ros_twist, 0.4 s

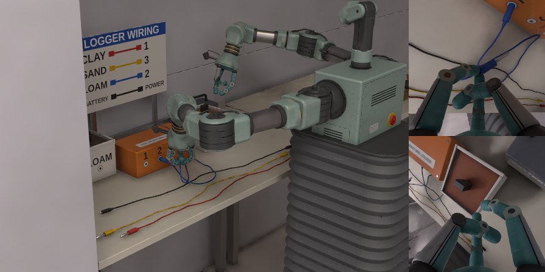R 633 13 1049, 0 47 -88, 0 -88 -47, 24, tips 0 28 102, 14 8 147, -14 8 147. L 425 415 938, 28 -22 -93, 75 -56 36, 14, tips 0 -28 100, 8 1 144, -8 1 144. Base. Camera -1030 1785 1821, 65 -66 -37, -71 -70 0

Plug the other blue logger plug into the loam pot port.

right_twist: {linear: {x: 0.000, y: 0.000, z: 0.000}, angular: {x: 0.00, y: 0.00, z: 0.00}}
right_gripper: {position: 0.023}
right_thumb: {thumb_x: 0.000, thumb_y: 0.000, thumb_z: 0.000}
right_index: {index_x: 0.000, index_y: 0.000, index_z: 0.000}
right_middle: {middle_x: 0.000, middle_y: 0.000, middle_z: 0.000}
left_twist: {linear: {x: 0.042, y: 0.216, z: -0.013}, angular: {x: 0.02, y: 0.00, z: 0.76}}
left_gripper: {position: 0.000}
left_thumb: {thumb_x: 0.000, thumb_y: 0.000, thumb_z: 0.000}
left_index: {index_x: 0.000, index_y: 0.000, index_z: 0.000}
left_middle: {middle_x: 0.000, middle_y: 0.000, middle_z: 0.000}
cmd_vel: {linear: {x: 0.000, y: 0.000}, angular: {z: 0.000}}
